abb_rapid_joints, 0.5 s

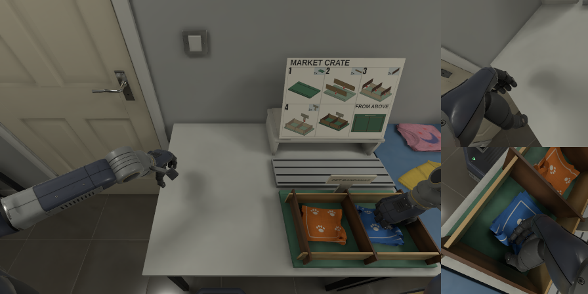R joints 81 59 -83 55 67 -81 -116, 359 -576 42, -1 -48 -87, 0 87 -48, 26, tips 15 27 124, 21 69 124, 4 67 125, -13 67 121, -28 68 109. L joints 60 66 -106 102 37 -51 44, 494 179 125, 0 0 -100, -97 26 0, 62, tips 15 -8 124, 21 -86 126, 3 -86 125, -12 -85 121, -28 -88 109. Torso joints 671. Base. Head 0 50. Camera 110 0 728, 64 0 -76, 0 -100 0
T_ROB_R: MoveAbsJ [81.2,58.7,-82.9,54.8,67.4,-81.5,-116.5], vmax, fine, tool0;
T_ROB_R: g_MoveTo 26.2;
T_ROB_R: Set_thumb [15.3,27.1,124.1];
T_ROB_R: Set_index [21.0,69.3,124.1];
T_ROB_R: Set_middle [4.0,67.4,125.3];
T_ROB_R: Set_ring [-12.7,67.0,121.4];
T_ROB_R: Set_little [-27.8,68.4,109.3];
T_ROB_L: MoveAbsJ [59.6,65.5,-106.2,102.2,37.1,-51.4,43.9], vmax, fine, tool0;
T_ROB_L: g_MoveTo 62.4;
T_ROB_L: Set_thumb [15.0,-8.2,124.1];
T_ROB_L: Set_index [21.3,-85.7,125.6];
T_ROB_L: Set_middle [3.4,-85.5,125.5];
T_ROB_L: Set_ring [-12.3,-85.4,121.5];
T_ROB_L: Set_little [-27.8,-87.7,109.1];
Set_torso [670.6];
Set_base [0.0,0.0,0.0];
Set_head [0.1,49.8];

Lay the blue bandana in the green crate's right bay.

T_ROB_R: MoveAbsJ [83.6,60.8,-81.8,61.9,67.7,-86.6,-112.7], vmax, fine, tool0;
T_ROB_R: g_MoveTo 26.1;
T_ROB_R: Set_thumb [15.2,26.9,124.0];
T_ROB_R: Set_index [21.0,68.0,125.8];
T_ROB_R: Set_middle [3.9,67.1,125.7];
T_ROB_R: Set_ring [-12.7,67.1,121.4];
T_ROB_R: Set_little [-28.4,69.1,109.9];
T_ROB_L: MoveAbsJ [59.7,65.6,-106.2,102.3,37.1,-51.4,44.0], vmax, fine, tool0;
T_ROB_L: g_MoveTo 62.5;
T_ROB_L: Set_thumb [15.1,-7.9,124.1];
T_ROB_L: Set_index [20.7,-85.3,124.9];
T_ROB_L: Set_middle [3.5,-85.7,125.5];
T_ROB_L: Set_ring [-12.3,-85.6,121.5];
T_ROB_L: Set_little [-27.3,-86.9,109.1];
Set_base [0.0,-0.1,0.0];
